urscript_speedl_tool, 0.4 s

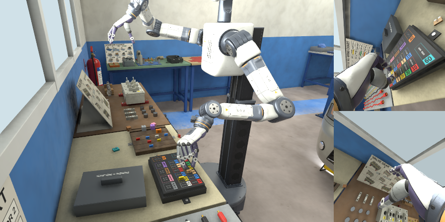R -241 91 1171, 0 100 0, -98 0 -19, 96, tips 15 -12 123, 21 106 124, 4 106 125, -13 107 122, -28 104 102. L 81 481 623, 8 88 -47, 92 11 37, 8, tips 14 -33 123, 15 -66 125, 6 -45 63, -10 -43 56, -22 -41 51. Base. Camera 1352, 0 39 92, 100 0 0

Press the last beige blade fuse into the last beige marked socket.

speedl(in_tool([0.000, 0.000, 0.000, 0.00, 0.00, 0.00]), a=5) # right
rq_move(0) # right
set_thumb([0.000, 0.000, 0.000]) # right
set_index([0.000, 0.000, 0.000]) # right
set_middle([0.000, 0.000, 0.000]) # right
set_ring([0.000, 0.000, 0.000]) # right
set_little([0.000, 0.000, 0.000]) # right
speedl(in_tool([0.151, -0.044, -0.092, -0.43, 0.36, -0.82]), a=5) # left
rq_move(224) # left
set_thumb([0.001, 0.005, 0.002]) # left
set_index([0.000, 0.000, 0.000]) # left
set_middle([0.000, 0.003, 0.016]) # left
set_ring([0.001, 0.004, 0.019]) # left
set_little([0.001, 0.005, 0.015]) # left
set_base([0.000, 0.000, 0.000])
